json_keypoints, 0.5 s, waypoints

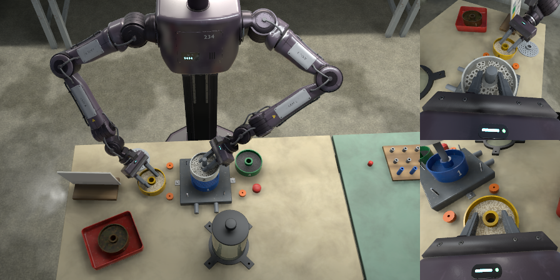R 401 -218 35, 42 64 -64, 83 -55 0, 50. L 404 1 148, 23 -73 -64, -95 -31 0, 31. Base. Camera 1251 -11 1643, -54 2 -84, 4 100 0
{"right": {"points": [349.6, -294.6, 111.4, 371.5, -198.5, 34.7, 429.5, -237.0, 34.6]}, "left": {"points": [375.8, 88.2, 225.7, 379.6, -7.0, 148.4, 428.2, 8.7, 148.3]}, "base": [0.0, 0.0, 0.000]}

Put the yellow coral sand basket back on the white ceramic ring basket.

{"right": {"points": [349.9, -293.9, 110.5, 371.9, -197.8, 33.7, 429.8, -236.4, 33.7]}, "left": {"points": [374.8, 88.4, 168.7, 393.6, -2.0, 91.4, 412.9, 4.3, 91.4]}, "base": [-0.1, 0.0, 0.000]}
